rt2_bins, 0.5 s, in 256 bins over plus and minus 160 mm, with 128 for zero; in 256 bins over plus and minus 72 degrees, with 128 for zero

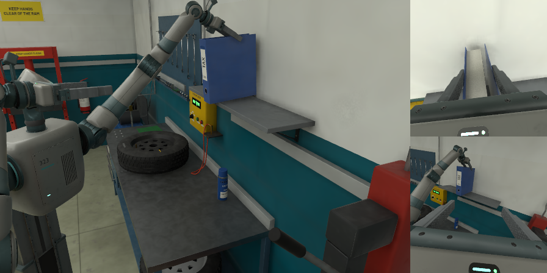R 402 -57 1717, 34 94 -7, 94 -34 5, 128. L 553 817 1815, 61 62 -49, 71 -71 -2, 72. Camera 1006 -715 1890, -35 87 -36, 93 37 0

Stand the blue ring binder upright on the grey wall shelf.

0 128 129 128 128 128 128 0 136 136 125 128 128 128 132
